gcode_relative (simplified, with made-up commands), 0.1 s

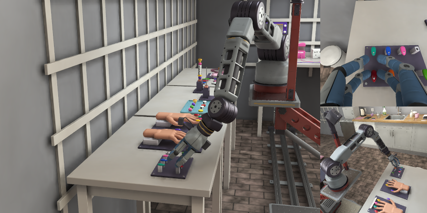R 579 595 62, 65 0 -76, 0 -100 0, 15, tips 18 -16 146, 18 15 146, -18 14 146, -18 -14 146. Camera 324 1876 606, 23 -94 -26, -97 -23 -2

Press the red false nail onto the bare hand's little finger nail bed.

G91 G1 X0.0 Y0.0 Z0.0 A0.0 B0.0 C0.0 S12.4
M100 (thumb) 0.0 -4.8 1.9
M100 (index) 0.0 6.8 3.5
M100 (middle) 0.0 7.5 3.1
M100 (ring) 0.0 -7.4 3.1
